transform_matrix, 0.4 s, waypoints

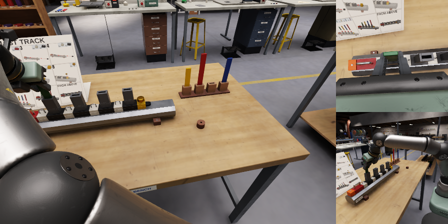R 533 465 1040, 61 1 -79, 2 -100 0, 23. Base. Head -10 41. Camera 16 136 1329, 74 -13 -66, -17 -99 0
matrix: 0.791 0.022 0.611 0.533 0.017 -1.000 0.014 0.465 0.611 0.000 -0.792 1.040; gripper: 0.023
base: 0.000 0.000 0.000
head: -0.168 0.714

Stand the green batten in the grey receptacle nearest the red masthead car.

matrix: 0.791 0.022 0.611 0.533 0.017 -1.000 0.013 0.465 0.611 0.000 -0.791 1.029; gripper: 0.000
